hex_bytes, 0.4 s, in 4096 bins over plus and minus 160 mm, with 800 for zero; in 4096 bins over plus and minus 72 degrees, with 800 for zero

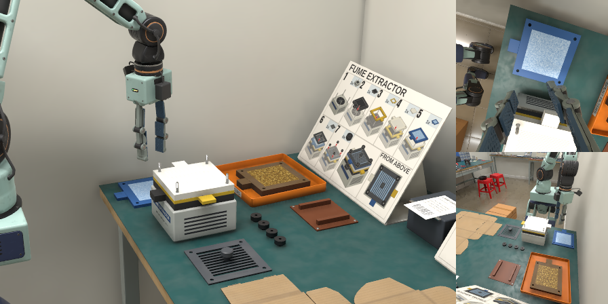R -172 660 1614, 0 100 1, 58 -1 82, 52. Base. Camera 806, 0 38 92, 100 -1 0

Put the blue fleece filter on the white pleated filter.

B89734AD78037FF32D9E6800800800
